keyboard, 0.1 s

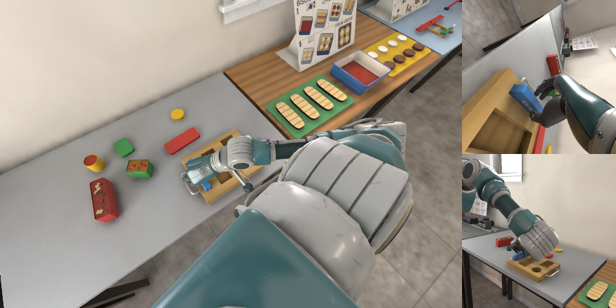R -114 620 252, -30 85 43, -83 -1 -56, 34, tips 15 22 124, 24 71 126, 6 70 126, -10 43 57, -21 40 53. Base. Camera 687, 0 88 47, 100 0 0

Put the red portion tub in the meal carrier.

> a10 r14 s2 z28 thumb 0 -3 0 index 0 4 0 middle 1 3 0 ring 0 -1 1
